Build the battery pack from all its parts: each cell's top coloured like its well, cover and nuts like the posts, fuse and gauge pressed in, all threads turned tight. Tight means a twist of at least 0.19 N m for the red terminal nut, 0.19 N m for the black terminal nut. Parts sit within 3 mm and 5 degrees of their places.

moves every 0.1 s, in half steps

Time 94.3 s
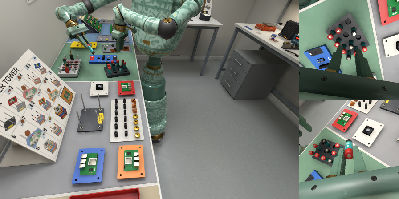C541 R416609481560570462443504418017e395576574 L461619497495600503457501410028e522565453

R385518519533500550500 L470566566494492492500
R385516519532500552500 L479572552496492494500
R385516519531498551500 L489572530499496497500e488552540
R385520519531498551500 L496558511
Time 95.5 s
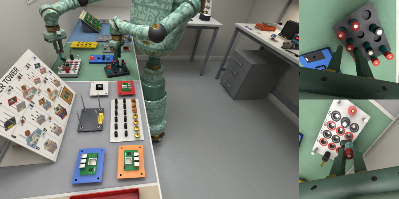C541 R370625489500600500442500419017e393562557 L456637508500600500462500408028e514576466

hold
hold
R505498498
hold
hold
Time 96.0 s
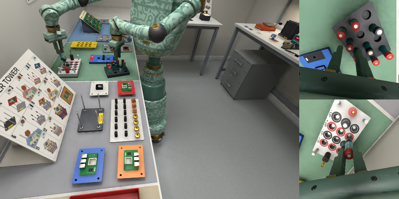C541 R371625488500600500442500419017e393562557 L456637508500600500462500408028e514576466

hold
R499532502499500502500e506524500 L501516498
R499562504 L499532497
R498572506499500502500 L501540498
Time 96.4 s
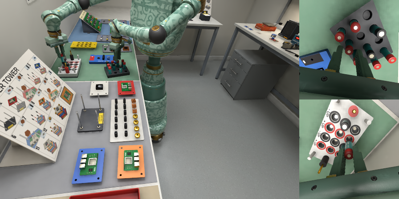C541 R371634489500600500442500419017e394566557 L456642507500600500462500408028e515578467

R497562501 L500536500
R500552500 L502522501
R502540501
R502522501
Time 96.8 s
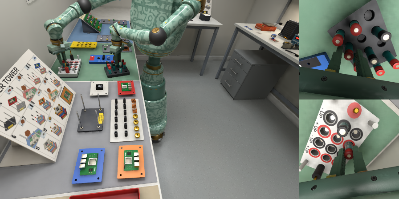C541 R370644489499600500442499419017e397571555 L456646507500600500462500408028e516581468

R500508500
hold
hold
R499502502500500500515 L500500500500500500481
